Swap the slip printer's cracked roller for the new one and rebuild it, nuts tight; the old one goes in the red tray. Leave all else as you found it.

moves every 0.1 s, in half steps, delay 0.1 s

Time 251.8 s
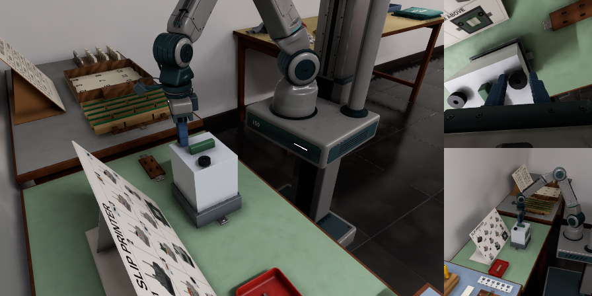C533 R473608422500600500473500596036e514499482

hold
hold
R500500500500526500500
R500500500500570500500
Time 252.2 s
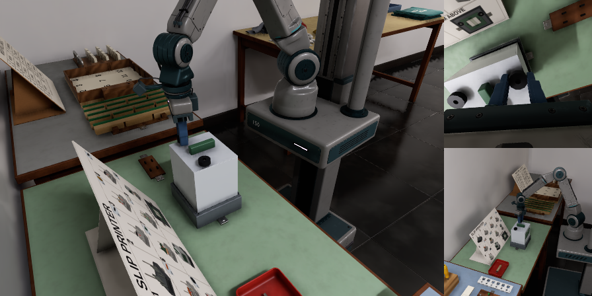C533 R473608422500600500473500596028e514499482

R500500500500606500500
R500500500498618501500
R500500500498620501500
R500500500498620501500
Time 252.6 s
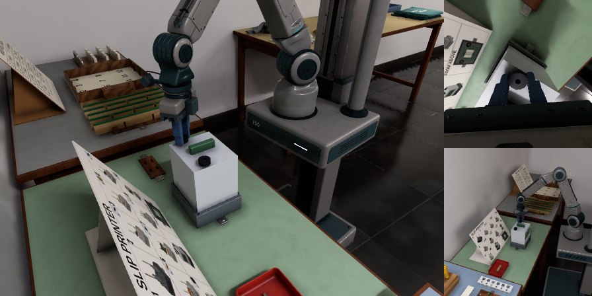C533 R473608422500600500543500590028e518498478

R500500500500620500500
R500500500498620501500
R500500500498620501500
R500500500498620501500
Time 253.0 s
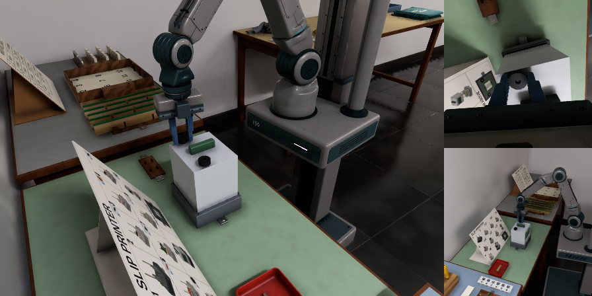C533 R473608422500600500596500528028e521497474

R500500500498618501500
R500500500498620501500
R501500502498620501500
R501500502500620500500
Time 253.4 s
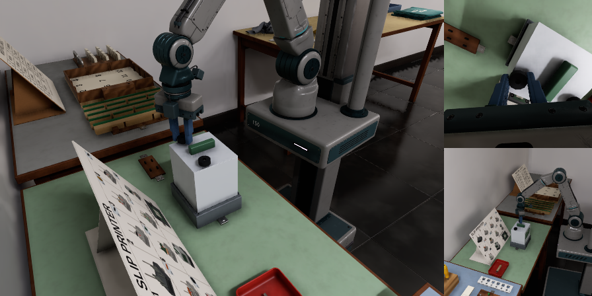C533 R472608422500600500585500447028e524496471

R501500502500620500500
R501500502500620500500
R500500500499620498500
R500500500499620498500
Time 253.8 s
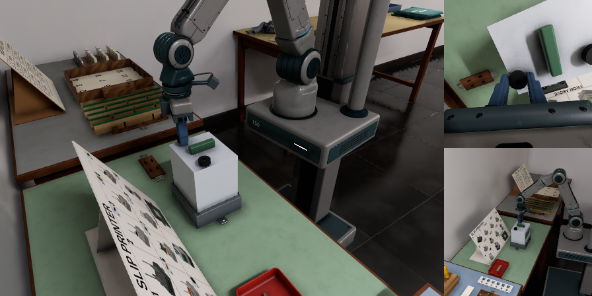C533 R472608422500600500518500402028e527496467

R500500500499620498500
R500500500498618501500
R500500500498618501500
R500500500498620501500
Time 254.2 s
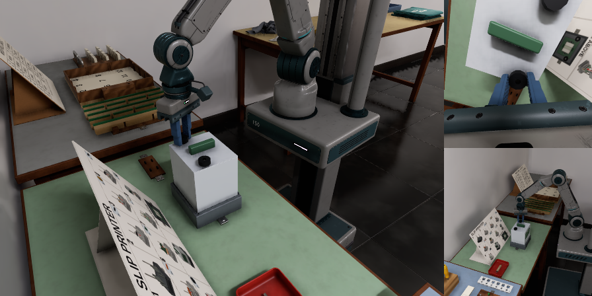C533 R472608422500600500439500421028e530497464

R500500500498620501500
R500500500498620501500
R500500500498620501500
R500500500498620501500
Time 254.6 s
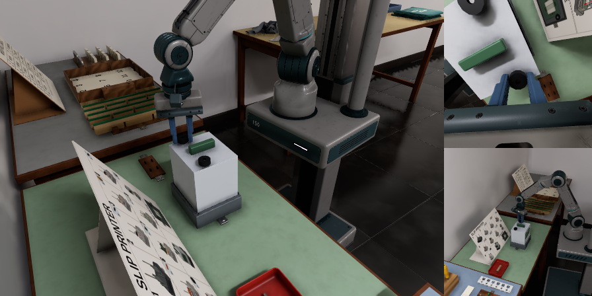C533 R472608422500600501400500492028e533497460

R500500500498594501510
R500500500498550501509
hold
hold
